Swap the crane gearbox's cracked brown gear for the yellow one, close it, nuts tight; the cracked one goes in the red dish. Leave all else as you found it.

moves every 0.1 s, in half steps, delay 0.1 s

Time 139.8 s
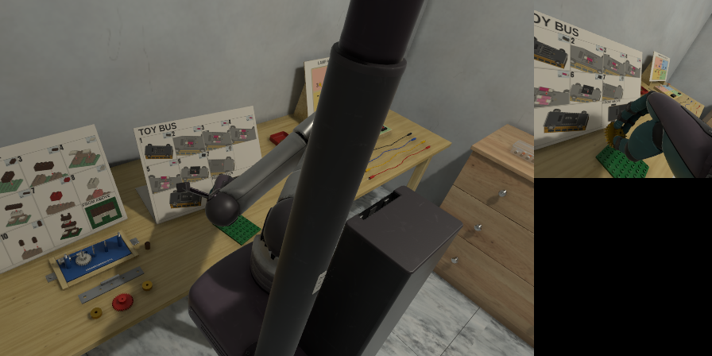C538 R485676447480589541521463591009t514534624i523557625m506558625r490543556l478542551e554596444

R386524411485456481500e381528521
R384522417485456481500t502512496e385520513
R377520424485456481500t503514495i499493497m500494497e388514506
R373518429486458482500t503516495i498492497m500493497e391508503
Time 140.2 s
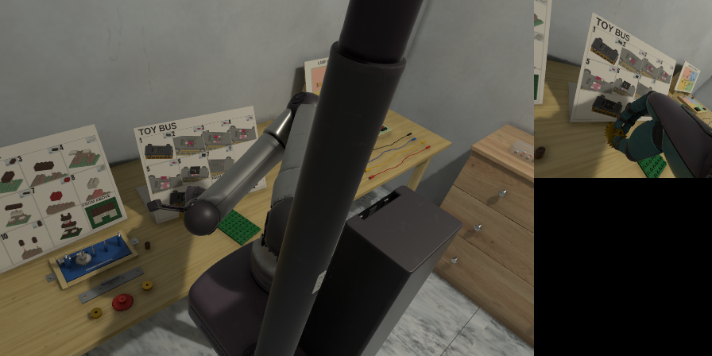C538 R468680434481594529497470595009t514534624i523557625m506558625r490543556l478542551e535601448

R370514439486458482500t503515495e396504494
R366514446486458482500e404500491
R361512455485456481500m499493497e411494486
R359510464486456482500e418494484
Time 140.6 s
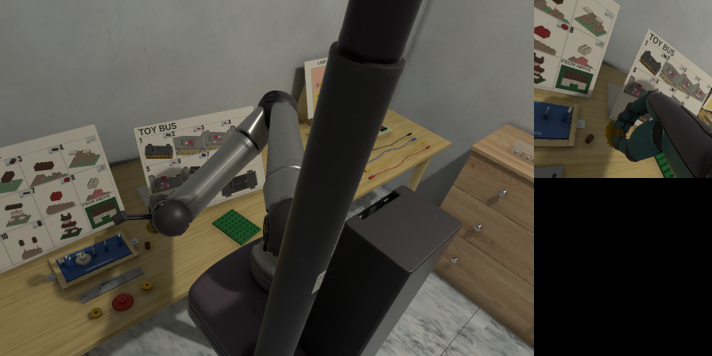C538 R448683424486597518473479594009t514534624i523557625m507558625r490543556l478542551e519602448

R360506468486456482500e427496484
R366506473486458482500e431498482
R377508477485458484500e441502483
R391514482485460484500e449502485
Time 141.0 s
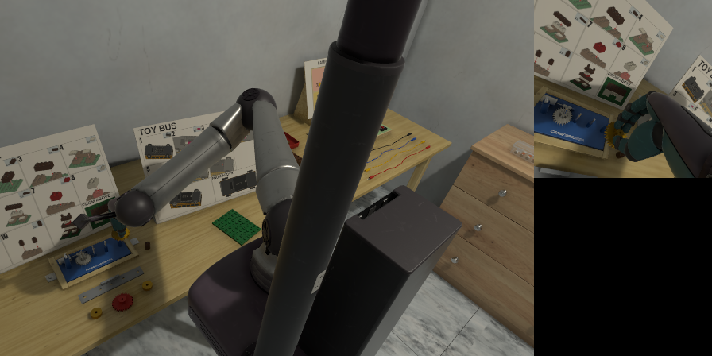C538 R426685418493599508450490586009t514534624i523558625m506558625r490543556l478542551e506601446

R418526487488470489500e458516487
R447540491492480493500e464526490
R473544495e474532493
R489542498e484530497
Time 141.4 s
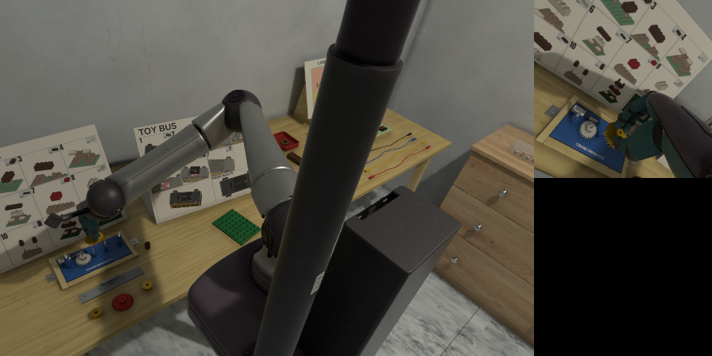C538 R412689415500600500435500576009t514534624i523558625m506558625r490543556l478542551e498603444

R498528499
hold
hold
hold
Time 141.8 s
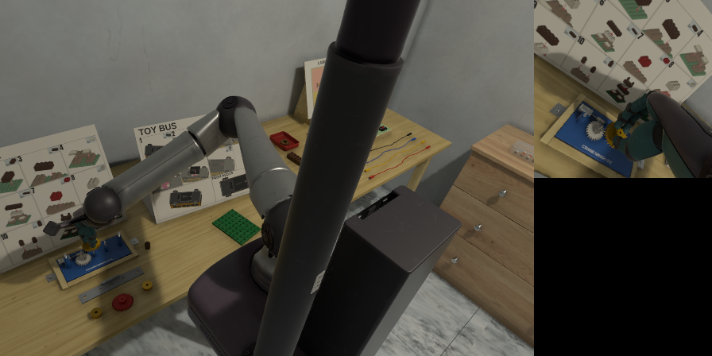C538 R410694415500600500434500575009t514534624i523558625m506558625r490543556l478542551e496606443

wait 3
R503500503
R505500504
hold
hold
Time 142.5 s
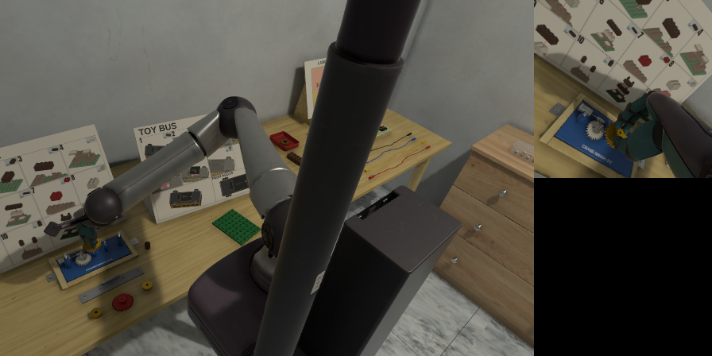C538 R410695415500600500434500575009t514534624i523558625m506558625r490543556l478542551e497606443

hold
hold
R502498501504500501500
R499500502507500504500
R499504502507500504500t501515495i499492497
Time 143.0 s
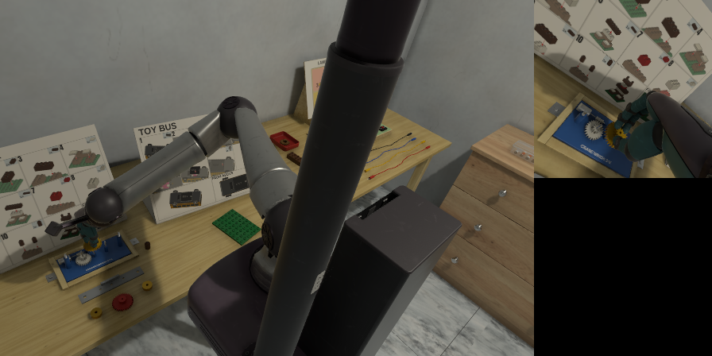C538 R411695416500600501434499575009t514534624i523558625m506558625r490543556l478542551e497606443

R499506502
R502506501
R502506501
R503508500
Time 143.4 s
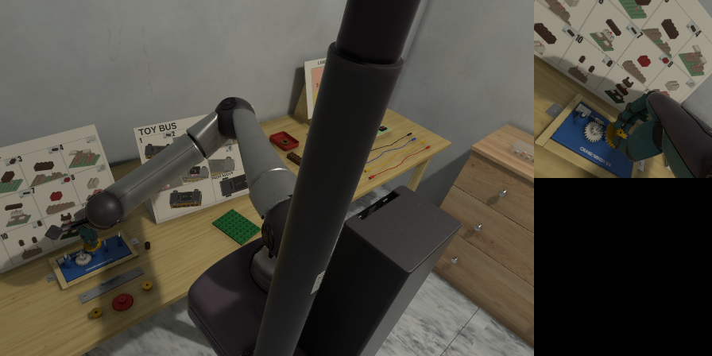C538 R410696416499600503434497575008t514534624i523557625m506558625r490543556l478542551e496607443

R503510500
R503510500
R503512500
R501512498
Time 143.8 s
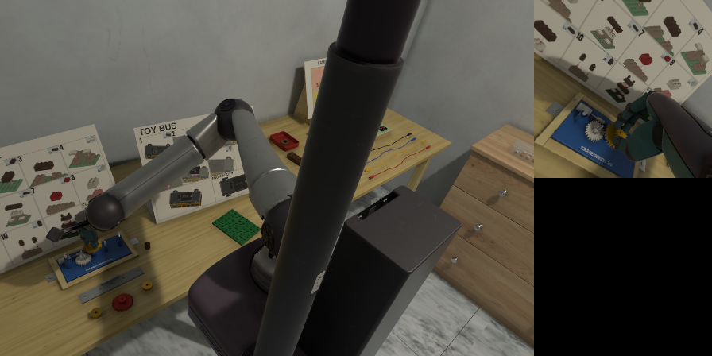C538 R410697416499600503434497575008t514534624i523557625m506558625r490543556l478542551e495608443

R501512498
R501512498
R503510500
R503512500
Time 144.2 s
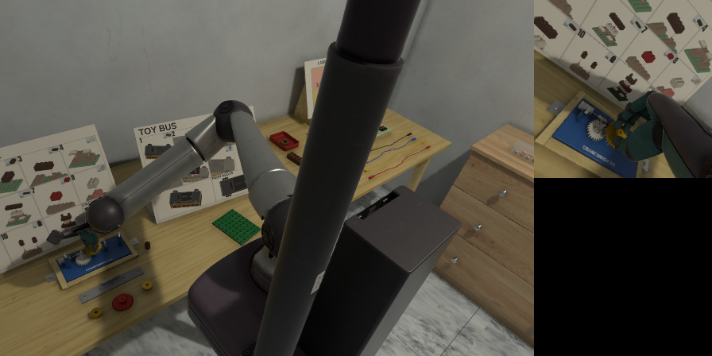C538 R410699416499600503434497575008t514534624i523557625m506558625r490543556l478542551e495609443

R503510500
R503508500502494501500
R503504500502488501500e513504506
R503502500502480501500
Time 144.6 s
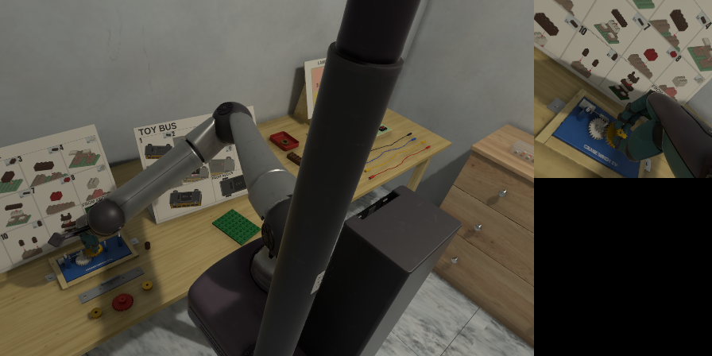C538 R410701416498600504433496574008t514534624i523557625m506558625r490543556l478542551e495610443

R503500500500478500500t503515495m500492496
R503500500500476500500
R503500500500474500500
R503500500500474500500
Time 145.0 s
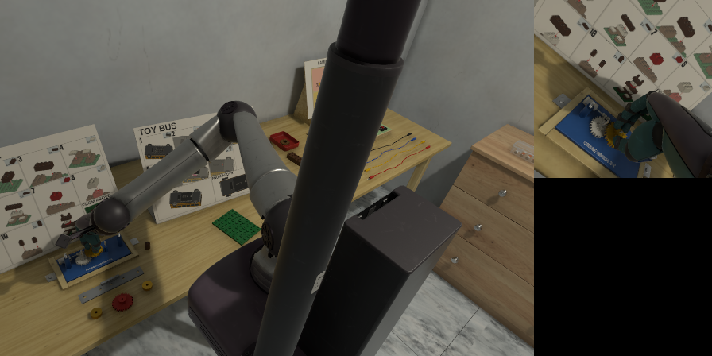C538 R410702416498600504425496566009t514534624i523557625m507558625r490543556l478542551e497609444

R503500500500474500500
R503502500499482502500
R501504498499488502500
R501506498
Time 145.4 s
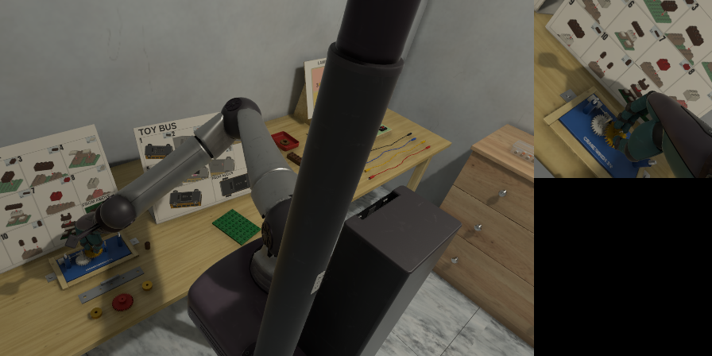C538 R410702416497600503417496556009t514534624i523557625m507558625r490543556l478542551e500607444

R501508498e500512500
R503508500500500500500e502512501
R503506500e502512501
hold
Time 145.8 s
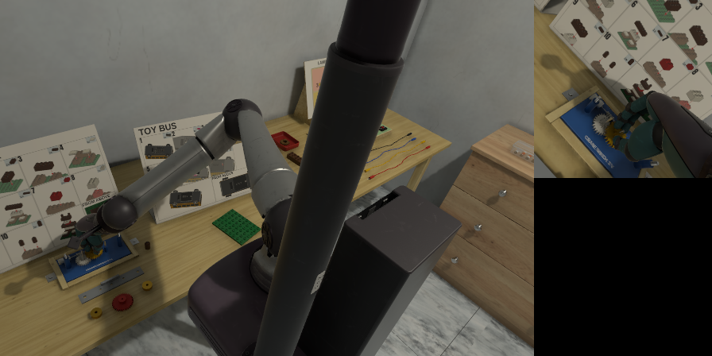C538 R410703416497600503416496555009t514534624i523557625m507558625r490543556l478542551e500608445

hold
hold
Rt502513496i499493498m499494497
Rt501505499i500497499m500497499
Rt500499500i500501500m500501500
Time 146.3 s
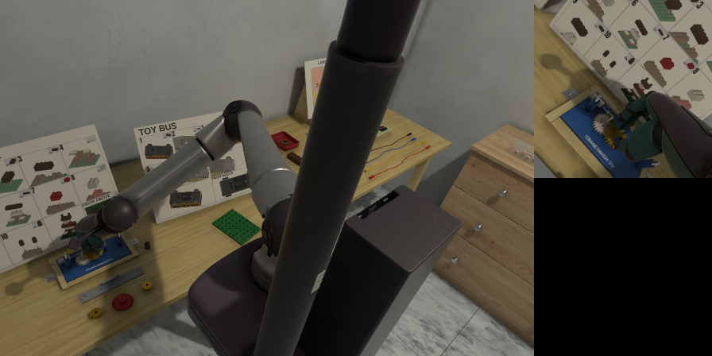C538 R410704416497600503417496555009t514534624i524557625m507558625r490543556l478542551e500609445

Rt500497500i500503500m500503500
Rt500496500i500505500m500505500
Rt500494500i500508500m500508500r500498503l501498502
Rt501496500m500506500r500497504l500499503
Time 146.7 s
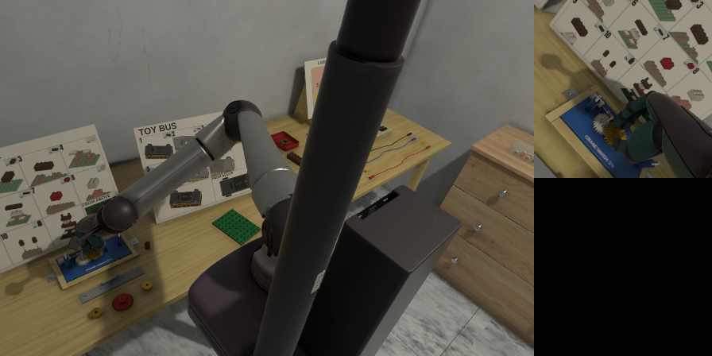C538 R410704416497600503417496555015t514531624i524560625m507561625r490543556l478542551e500609445

Rr500498506l501498506
R501496498l500499504
R501480498500504500500
R501460498500508500500r500500502l500500502
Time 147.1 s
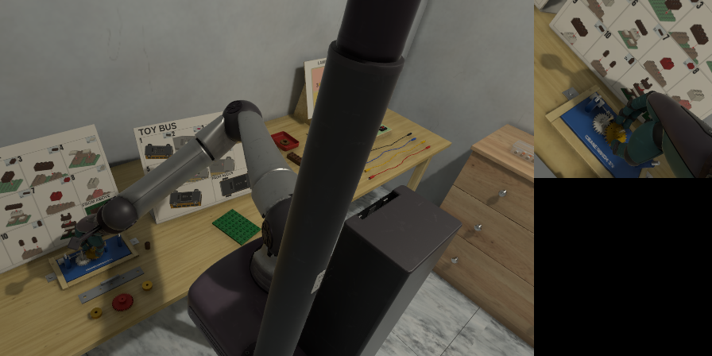C538 R410704416497600503417496555025t515527624i524567625m507567625r490540562l478540556e500609445

R507434495498512499500r500500502
R515416486498514499500r500500502e510446498
R539428462498514499500r500500502l501500501e510456498
R565456432498514499500e504480498
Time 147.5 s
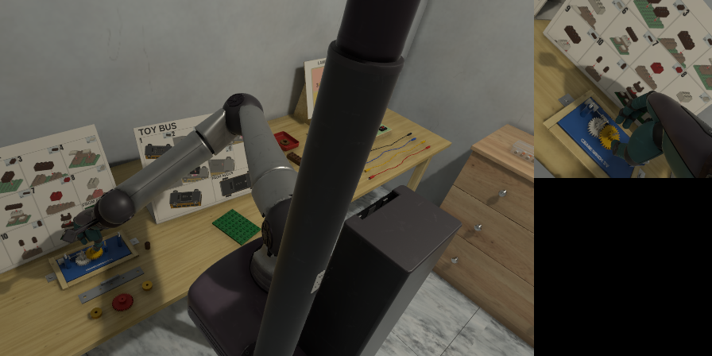C538 R411696416498600503419497559025t515527624i524567625m507567625r490540564l478540558e500603444

R586492408498514499500e493506499
R594518399498514499500l500499501e480530496
R591536402498514499500e468546494
R586544411498514499500e463552491
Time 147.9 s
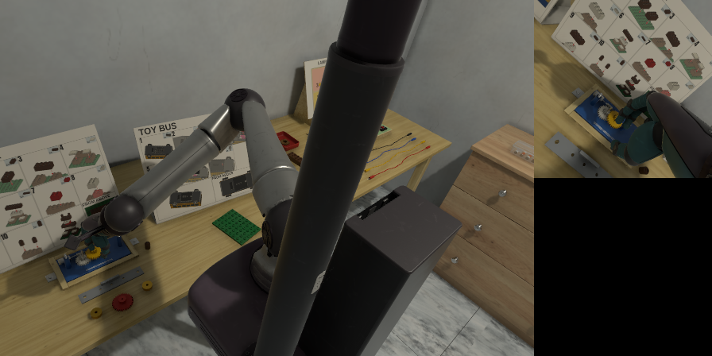C538 R421692404498600502424497565025t515527624i524567625m507567625r490540566l479539559e500602444

R574544421498514499500e460558488
R565542432497514497500e458556484
R552534444498516499500e462552485
R544528456498516499500e468546485
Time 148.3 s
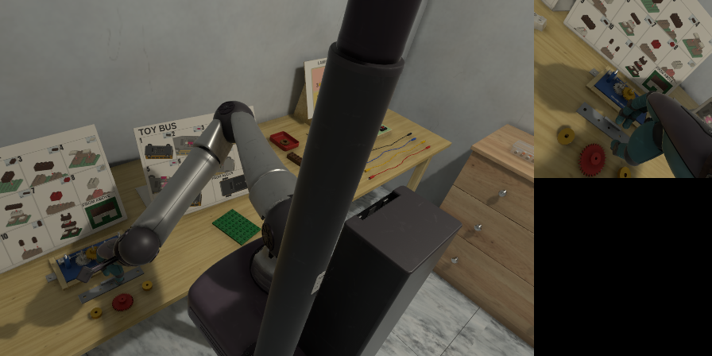C538 R433698391499600501429498571025t515527624i524567625m507567625r490540566l478539560e495610443

R529518470e478536489
hold
hold
hold
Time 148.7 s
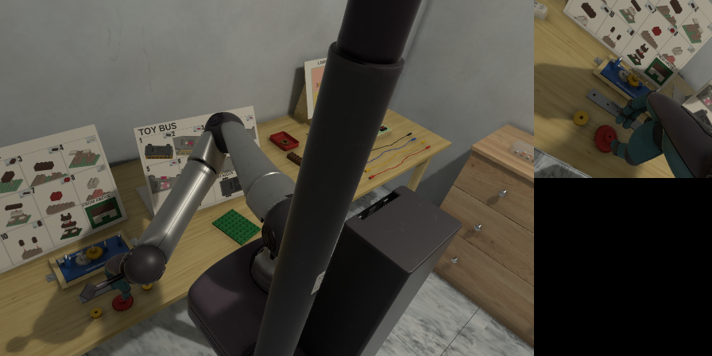C538 R438702385499600500434499575025t515527624i524567625m507567625r490540566l478539560e491616441

hold
R504518498
R503534497498500499500
R503544497
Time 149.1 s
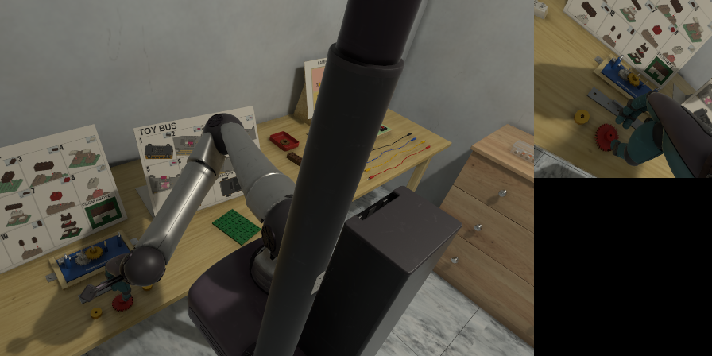C538 R439703385499600500434499575025t515527624i524567625m507567625r490540566l478539560e490617441

R501540498
R501528498
hold
hold
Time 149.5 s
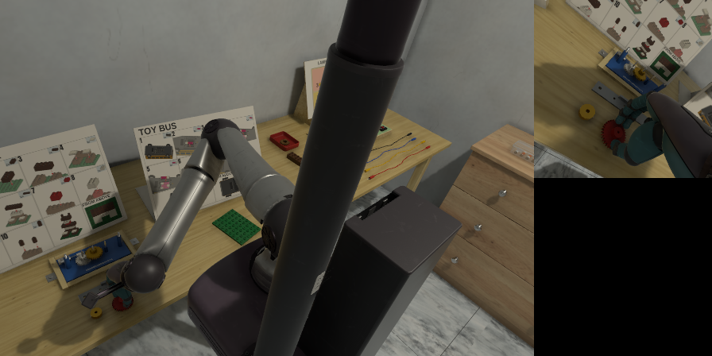C538 R439709385500600500434500576025t515527624i524567625m507567625r490540566l478539560e489620440

R503500500
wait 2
Rt500498500i500501500m499501500
R501498498
hold
Ri500502501
Ri500501500
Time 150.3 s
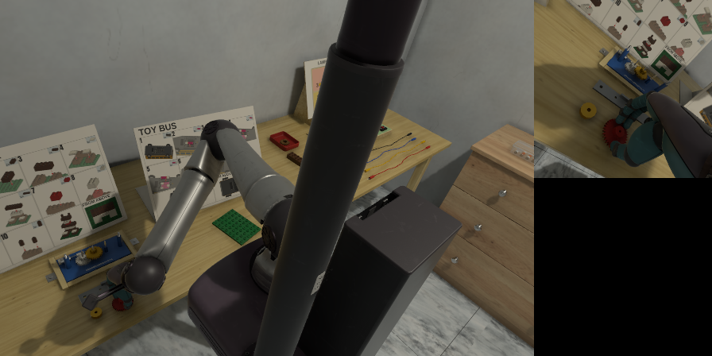C538 R439710385500600500434500575028t515525624i524568625m506568625r490540566l478539560e489621440

Rt500501500
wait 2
Rt500511500i500489500m500489500
Rt500511500
Rt500505500i500494500m500496500
Rt501506498i499498499m500499499r500500499l501501499
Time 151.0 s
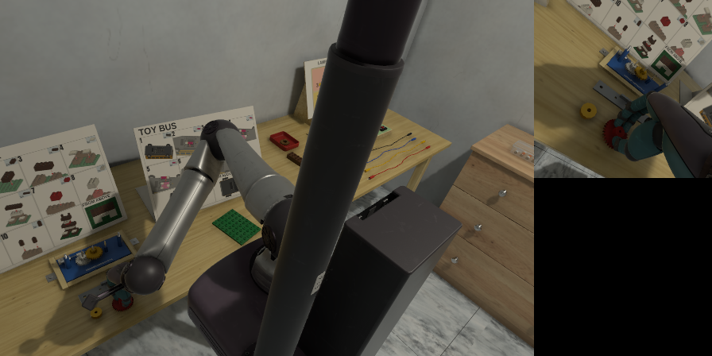C538 R439710384500600500434500575012t515533625i524560626m506560625r490540566l478539560e489621440

Rt501512496i499496498m500496497r500500497l501500497
Rt502516494i498493497m500493496l501500497
R503492500t501514495m500493497r500500497l501500497
R503480500i499492498r500500497l501500497e506494502
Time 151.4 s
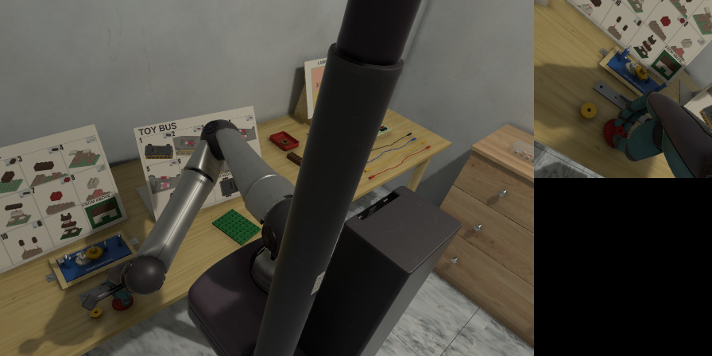C538 R439710384500600500434500575010t515535623i524561625m506560624r490540563l479539557e489621440

R500464506e512484505
R494450513r500500497l500500498
R482444532i498492497r500501497l500500498
R467446556
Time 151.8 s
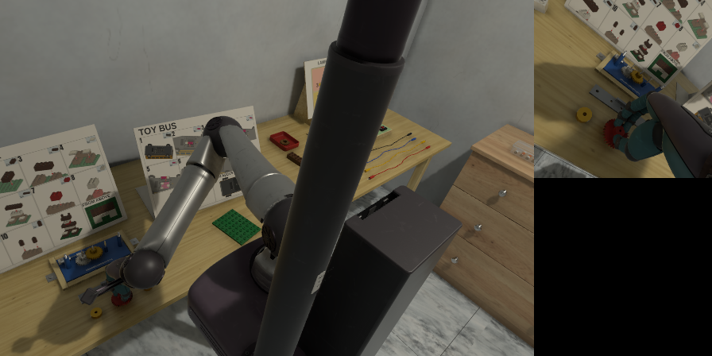C538 R438704385500600500434500575010t515536623i524560625m506560624r490540560l479539554e490619440

R454452580r500501498l500501498e548440521
R445454596e555442522
R442456603e552448516
R440460605r500501499l500501499e549456514
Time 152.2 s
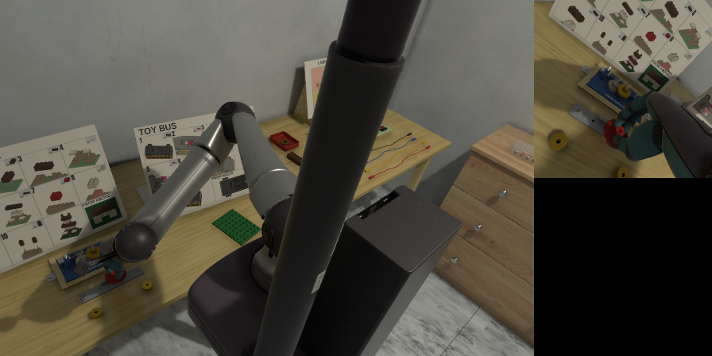C538 R431697397501600500434501576010t515535623i524560625m506560624r490541557l479540552e496610443

R443470599e539468510
R448480590e529480507
R454488580r499501499l500501500e516484503
R461494569e513494503
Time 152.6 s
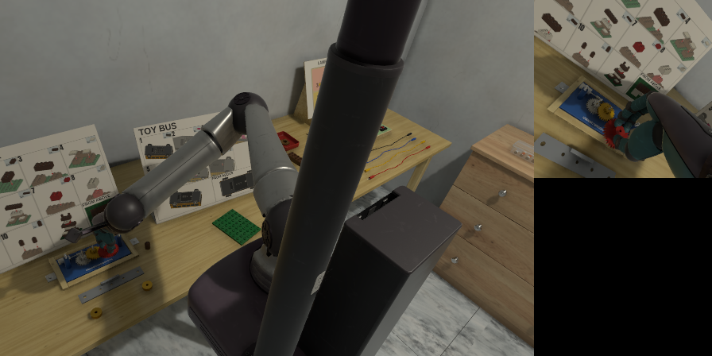C538 R422693412501600500434501575010t515535623i524560625m506560624r490542557l478541551e503604445

R471500554
R480510538
R489512522
hold
